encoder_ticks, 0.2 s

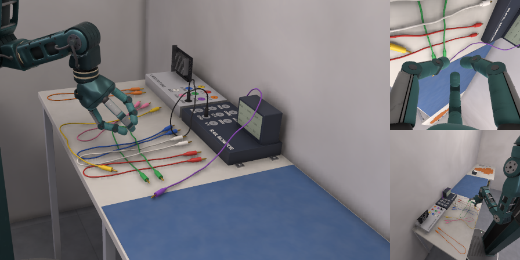R joints 72 -18 132 2 -110 -17, 199 -256 111, 41 -55 -73, 42 -60 68, 21, tips 0 -19 152, 16 9 152, -16 9 152. Torso joints 779. Base. Camera -589 -1072 677, 71 54 -45, 63 -77 6
2870,1840,3544,2069,792,1849,21,0,-19,152,16,9,152,-16,9,152,779,0,0,2048

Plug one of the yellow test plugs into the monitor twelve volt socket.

2997,1812,3537,2175,759,1991,22,0,-19,152,16,9,152,-16,9,152,779,0,0,2048
